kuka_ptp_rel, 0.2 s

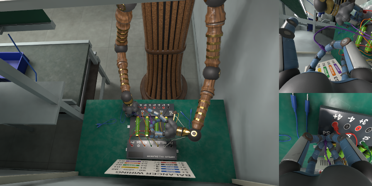R joints -68 -17 59 101 16 -82 -44, 524 -279 56, 15 5 -99, 57 82 12, 10, tips 0 -15 177, 14 0 177, 0 14 176, -14 -1 176. L joints 14 34 -41 59 100 -84 -35, 678 -114 325, -26 -94 -21, -78 33 -53, 4, tips 0 12 161, 115 0 177, 0 -12 161, -116 0 177. Torso joints 623. Base. Camera 934 -63 1466, -39 -11 -92, -4 99 -10

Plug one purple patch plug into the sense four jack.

R: PTP_REL {A1 0.06, A2 -0.09, A3 -0.13, A4 0.08, A5 0.04, A6 0.03, A7 0.09}
R: GRIP(38.0)
R: SET_thumb({thumb_x 0.0, thumb_y -6.3, thumb_z 0.7})
R: SET_index({index_x 6.6, index_y 0.4, index_z 0.5})
R: SET_middle({middle_x -0.1, middle_y 7.1, middle_z 0.2})
R: SET_ring({ring_x -7.0, ring_y 0.5, ring_z 1.3})
L: PTP_REL {A1 0.07, A2 -0.09, A3 -0.02, A4 0.18, A5 -0.05, A6 0.00, A7 0.07}
L: GRIP(0.0)
